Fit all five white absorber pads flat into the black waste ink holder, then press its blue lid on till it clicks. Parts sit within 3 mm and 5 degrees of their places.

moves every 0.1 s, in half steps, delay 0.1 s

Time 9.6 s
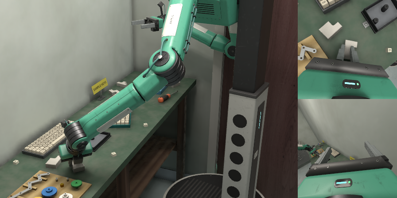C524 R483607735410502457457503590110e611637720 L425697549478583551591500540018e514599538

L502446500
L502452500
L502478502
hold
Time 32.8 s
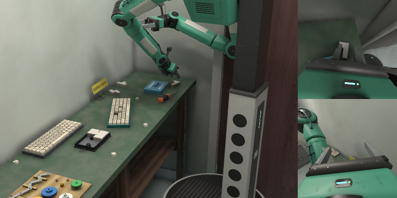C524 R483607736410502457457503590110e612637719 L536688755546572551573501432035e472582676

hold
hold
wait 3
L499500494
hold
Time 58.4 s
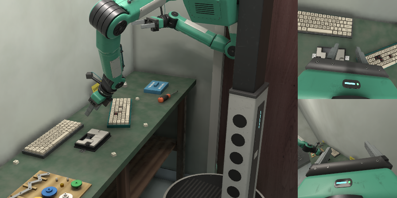C524 R483607735410502457457503590110e611637720 L434676620447580527547500589056e468561543

L520498606500504502500e468548558
L520496606e467546562
L520498606500502502500
L522498606500504500500
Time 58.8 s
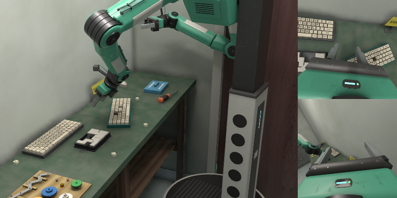C524 R483607735410502457457503590110e611637720 L438676644447580529548501588056e462571555

L520498604
L520498606502502502500
L520496606502504502500
L522498604
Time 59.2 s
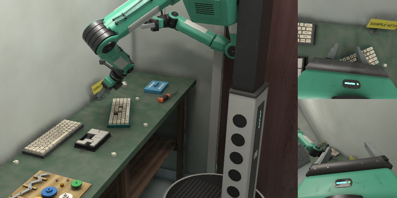C524 R483607735410502457457503590110e611637720 L442676667447579530550500586056e457582571

L522498606500502502500
L520498606500502502500
L520496606500504502500e493528595
L520498604
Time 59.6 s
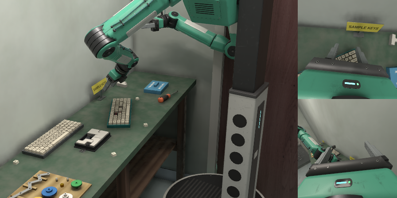C524 R483607735410502457457503590110e611637719 L446676691447579531552501585056e455592590

L520498604502504502500
L522498606
L522496604
L520496604500504500500
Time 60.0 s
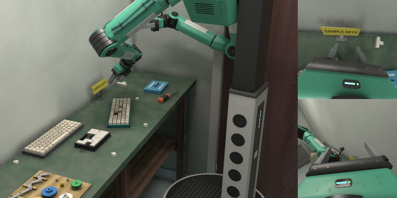C524 R483607735410502457457503590110e612637719 L450676715447578533554500584056e455597611

L520498604500504502500
L520500604502502502500
L522504604502504502500
L520512602
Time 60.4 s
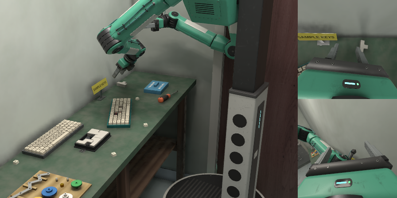C524 R483607735410502457457503590110e612637719 L454676738447578535556501583056e460601632

L519524595
L515536577500504500500
L512544551
L507540523502502502500
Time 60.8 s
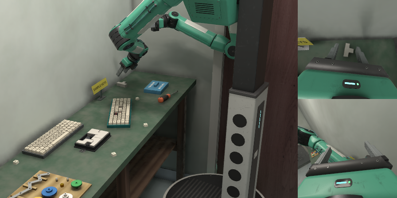C524 R483607736410502457457503590110e612637719 L457683758448578536558501582056e471603652

L504528504
L500514498
hold
hold
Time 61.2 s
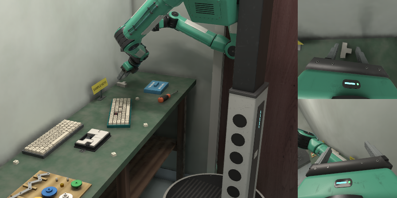C524 R483607735410502457457503590110e612637719 L458688760447577537558501581056e476605656

hold
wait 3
L502498496
L500498496
L500498496
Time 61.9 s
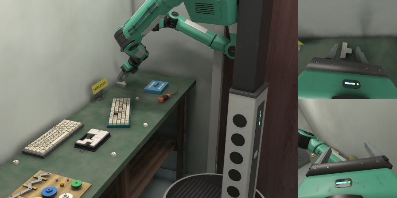C524 R483607735410502457457503590110e612637719 L458688759447577537558501581056e476605656

hold
hold
L502504500
L500510502
L500520502
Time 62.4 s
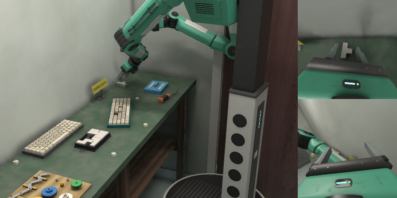C524 R483607735410502457457503590110e612637719 L457689759447577537558501581056e476605656

L500526500
L502524500502500500500
L502516500
L502512498
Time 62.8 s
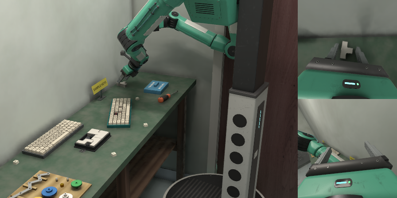C524 R483607735410502457457503590110e612637719 L457694760448577537558500581056e480607658

L502510496
hold
L502500500
hold
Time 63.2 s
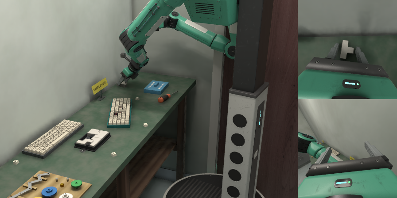C524 R483607735410502457457503590110e612637719 L457697760448577537558500581056e481608659

hold
L500498498500500500483
hold
hold
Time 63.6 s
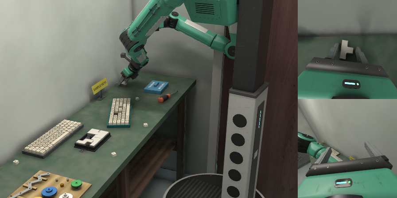C524 R483607735410502457457503590110e612637719 L457697760448577537558500581051e481608659

hold
L502494498
L502484498
L502470498
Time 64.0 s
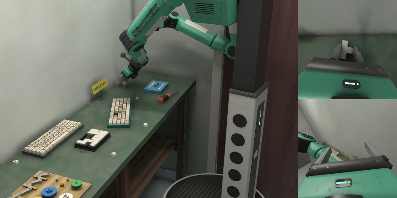C524 R483607735410502457457503590110e612637719 L457696760448577537558500581040e481608659

L500454498
L500448496e469478491
L500464498e479482496
hold
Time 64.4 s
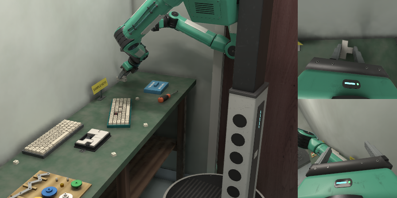C524 R483607735410502457457503590110e612637719 L457687760448577537558500581040e476605657

hold
hold
hold
L502478496500504500500
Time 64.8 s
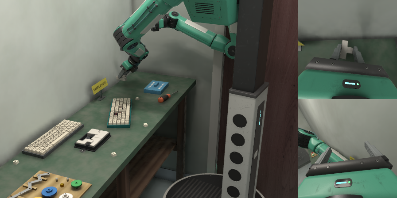C524 R483607735410502457457503590110e612637719 L457687760448577537558500581040e475604656

L501458492500508500500
L496438478500512500500
L494428462500516500500
L489430437500520500500
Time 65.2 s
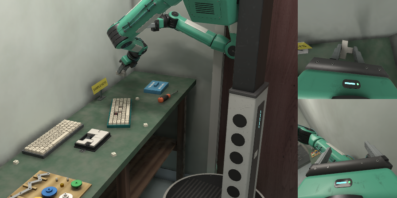C524 R483607736410502457457503590110e612637719 L457677757450577541564500577040e469601651

L486446415500522498500
L483464403500522498500
L482478397500522500500
L482490395500522500500
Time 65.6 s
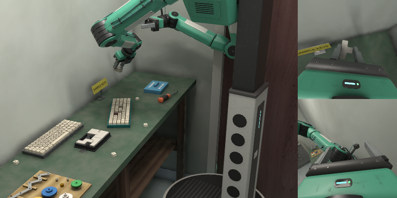C524 R483607735410502457457503590110e612637719 L454666739458577548576500566040e455593631

L482498395500522500500
L482500395500522500500
L482498397500522500500
L482498397500522500500
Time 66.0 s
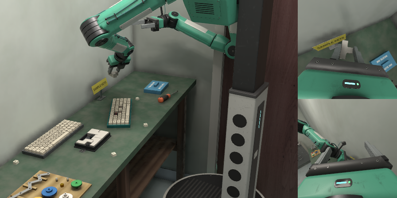C524 R483607735410502457457503590110e612637719 L449666716467577554585500552040e448585607

L484500397500522500500
L484500397500522500500
L484498395500522500500
L484498395500522500500
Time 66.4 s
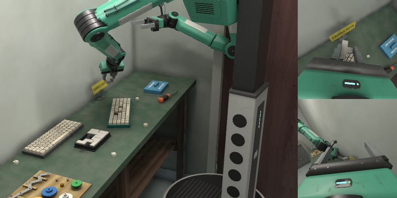C524 R483607735410502457457503590110e612637719 L445666693476577559593501537040e447575585

L484498397498522500500
L484498397498522500500
L484498397500522500500
L484500397500522500500
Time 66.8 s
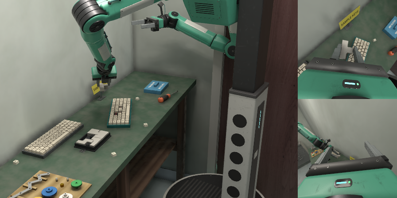C524 R483607735410502457457503590110e612637719 L441666669486577562598501520040e450562568

L484500397500522500500
L484498397500522500500
L484498395500522500500
L484498397498522500500
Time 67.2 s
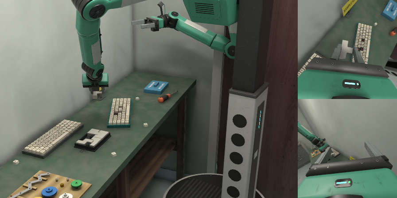C524 R483607735410502457457503590110e612637719 L437666646497577564600501504040e452549559

L484498397498522500500e519474470
L484500395500522500500e533496456
L486502393500522500500e537506454
L484506395498522500500e534512462
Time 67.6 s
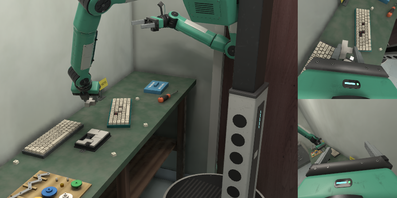C524 R483607735410502457457503590110e612637719 L433666623507577563599501487040e457544551

L485514399498522500500e527522473
L485526403500522500500e513532490
L486542411500522500500e497542510
L491556437500518500500e492554521
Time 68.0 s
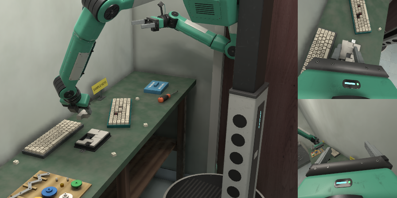C524 R483607735410502457457503590110e611637720 L429671600518577561595501470040e463548545

L498560462500514500500
L502548482498510502500
L502530498498506502500
L504514502
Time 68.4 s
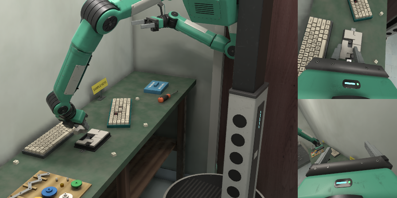C524 R483607735410502457457503590110e612637720 L428683592524577559592501460040e461559550

hold
hold
hold
hold
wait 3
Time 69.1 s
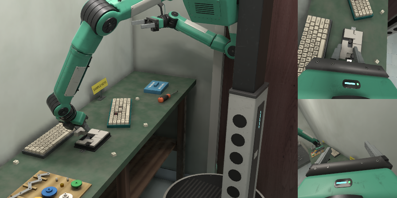C524 R483607735410502457457503590110e612637720 L428684593524578558592501460040e460560551

L504496502
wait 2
L503500506
L505502509
L508506517500498500500
L510510521
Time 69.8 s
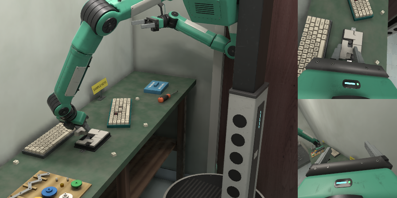C524 R483607735410502457457503590110e612637720 L428684594524578558592501460040e460561551

L511514523500498500500
L510516521
L508516513500498500500
L505516506
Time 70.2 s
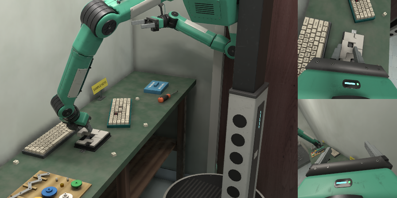C524 R483607735410502457457503590110e612637720 L430688598524577559592501461040e460563553

L504514502
L504512502
L504508500
L506506497
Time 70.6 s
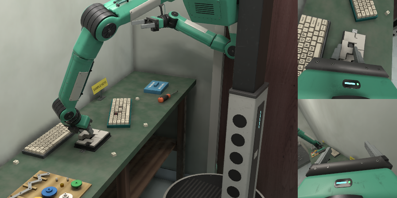C524 R483607735410502457457503590110e612637720 L430691599523577559593501462040e459566555

L504506498
L502506500500502500500
L502504502
L502504502
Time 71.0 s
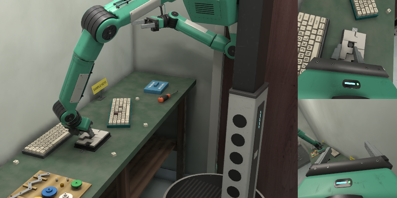C524 R483607735410502457457503590110e612637720 L431693599524577559592501462040e459568556

hold
hold
hold
L502498502
L502498502500500500511
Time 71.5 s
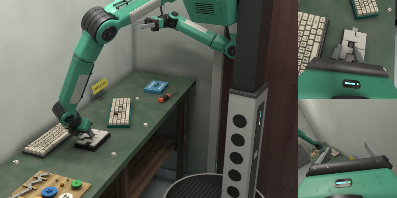C524 R483607735410502457457503590110e612637720 L431694599524577559592501461040e459569556

hold
hold
hold
hold
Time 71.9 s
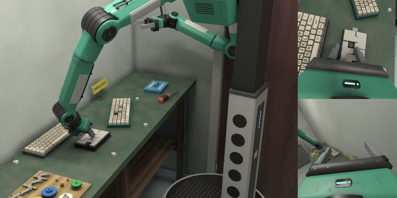C524 R483607735410502457457503590110e612637720 L431694599524577559592501461051e459569557

hold
L502482500500498500500
L502464502500496500500
L508444513500490500500e505450471
L515434528500484500500e512440462
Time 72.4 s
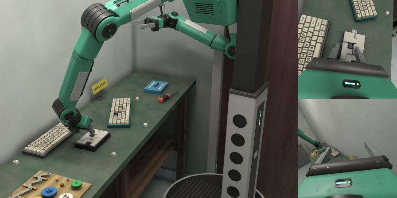C524 R483607735410502457457503590110e612637720 L431689599523577559593500464051e460566554

L526438553500478500500e518448462
L539450576500474500518e515460472
L546466591500472500500e507478487
L549480595500472500500e498494500
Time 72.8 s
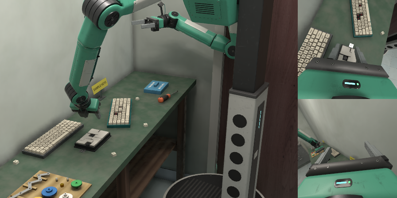C524 R483607735410502457457503590110e612637720 L437677613512578562598501481061e463554546

L549490597500472500500
L549494595500472500500
L551496595500472500500
L551498595498472500500
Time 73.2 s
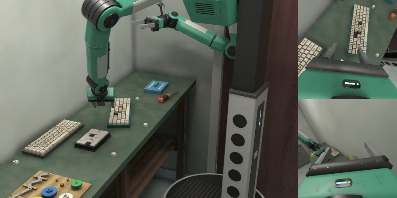C524 R483607735410502457457503590110e611637720 L448676634498578563600500503069e462556548

L551498595498472500500
L551498595500470500500
L549498593500470500500
L549498595500472500500
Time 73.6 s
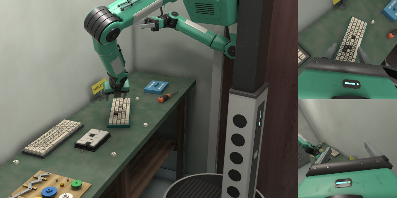C524 R483607735410502457457503590110e611637720 L459676655485578560597500525069e462568552

L549498595500472502500
L551498593500472502500
L551498593500472500500
L551498593498472500500
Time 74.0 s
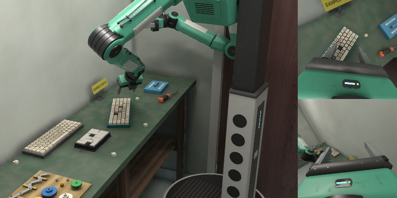C524 R483607735410502457457503590110e611637720 L469676676472578556589500545069e462585565

L551498593498472500500
L551498593500472500500
L551500593500472500500
L551498593500470500500
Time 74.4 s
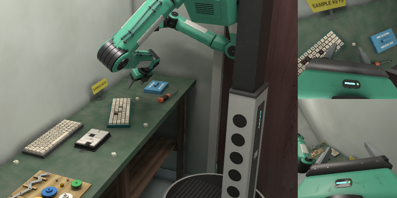C524 R483607735410502457457503590110e611637720 L480676696462579548578499563069e466604585

L551498593498470500500
L552498591498472500500
L552498591500472500500
L550500591500472500500
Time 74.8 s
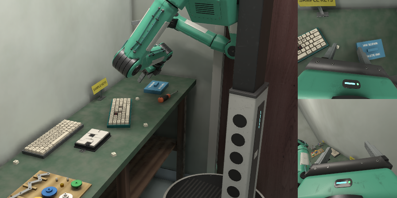C524 R483607735410502457457503590110e611637720 L491676717452579538562500579069e477619610

L552504591500472500500
L550508589500472500500
L545514575500476500500
L537520558502480500500
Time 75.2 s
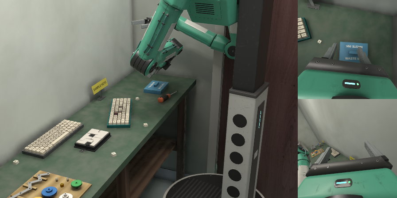C524 R483607735410502457457503590110e612637720 L502678737445579527543500590069e493625635

L522524534502488500500
L509522511500494500500
L502512500
L500504498
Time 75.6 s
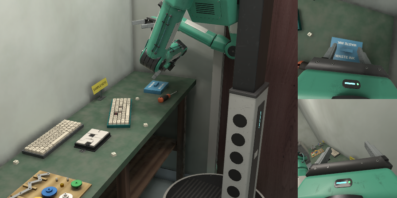C524 R483607736410502457457503590110e612637720 L506683744443579522535500594069e503626646

hold
hold
hold
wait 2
L498498496
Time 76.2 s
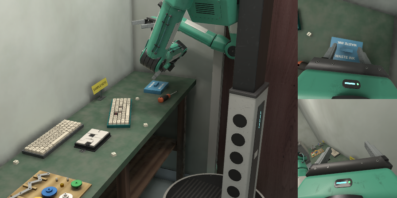C524 R483607736410502457457503590110e612637720 L506683744443579522535500594069e504626646

hold
hold
hold
L502506498
L502516498
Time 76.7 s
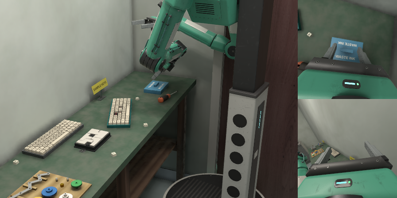C524 R483607736410502457457503590110e611637720 L506683744443579522535500594069e503626646

L502528500
L502536500
L502534500
L502526498
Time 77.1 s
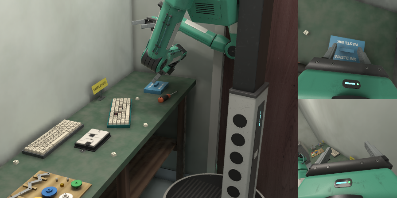C524 R483607735410502457457503590110e611637720 L506689744443579522535500594069e505627646

L502518498
L500512498
L500506498
hold
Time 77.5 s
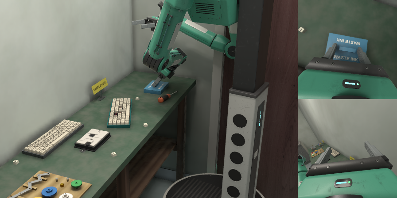C524 R483607735410502457457503590110e611637720 L506694744443579522535500594069e507627647

hold
L502498498
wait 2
L500498498500500502460
L500498498500500502460
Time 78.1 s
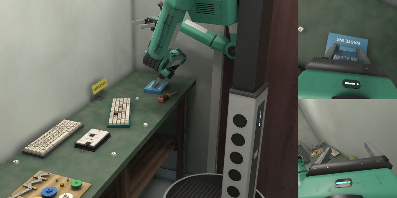C524 R483607736410502457457503590110e611637720 L506694744443579522535500594068e507627647

L500498498500500500460
L500498498500500500490
L500490498500500500490
L502472498500500500490
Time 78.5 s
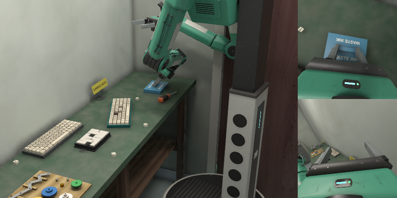C524 R483607736410502457457503590110e611637720 L506694744442579522535500594053e507627647

L502452498
L500434498
L500442498
L500470498
